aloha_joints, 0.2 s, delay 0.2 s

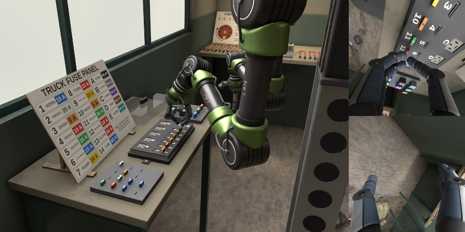R joints 57 -6 114 -6 -109 -9, 299 -581 2, 34 -52 -78, 55 -57 61, 126, tips 0 -75 146, 12 74 147, -12 74 147. L joints -48 -2 122 -28 -93 -116, 380 -65 71, 2 -24 -97, 94 32 -6, 0, tips 0 9 144, 12 -9 146, -12 -8 146. Torso joints 608. Base. Camera 12 938 572, 33 -85 -41, -93 -36 0
[-0.838, -0.034, 2.130, -0.495, -1.615, -2.028, 0.00, 0.000, 0.009, 0.144, 0.012, -0.009, 0.146, -0.012, -0.008, 0.146, 0.998, -0.104, 1.983, -0.106, -1.899, -0.155, 1.00, 0.000, -0.075, 0.146, 0.012, 0.074, 0.147, -0.012, 0.074, 0.147, 0.608, 0.000, 0.000, 0.000]

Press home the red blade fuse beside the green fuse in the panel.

[-0.883, 0.016, 2.082, -0.519, -1.613, -2.311, 0.03, 0.000, 0.011, 0.146, 0.012, -0.010, 0.147, -0.012, -0.010, 0.147, 0.998, -0.104, 1.983, -0.106, -1.898, -0.155, 1.00, 0.000, -0.075, 0.146, 0.012, 0.074, 0.147, -0.012, 0.074, 0.147, 0.608, 0.000, 0.000, 0.000]
